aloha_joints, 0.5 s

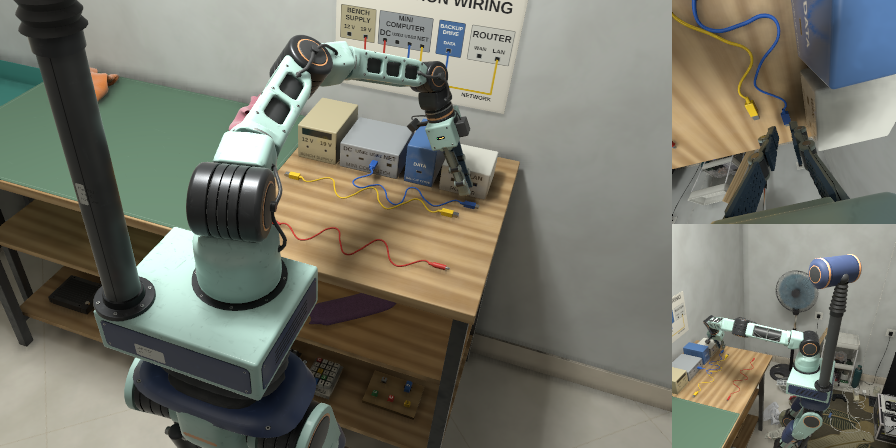R joints -12 80 -58 57 39 56 63, 675 -245 68, 2 -42 -91, 100 2 1, 22. Torso joints 406. Base. Camera -594 -387 917, 74 27 -62, 36 -93 2
[-0.218, 1.392, -1.008, 0.997, 0.678, 0.975, 1.098, 0.16, 0.406, 0.000, 0.000, 0.000]

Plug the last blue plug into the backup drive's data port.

[-0.213, 1.400, -0.984, 1.010, 0.682, 0.924, 1.044, 0.18, 0.406, 0.000, 0.000, 0.000]
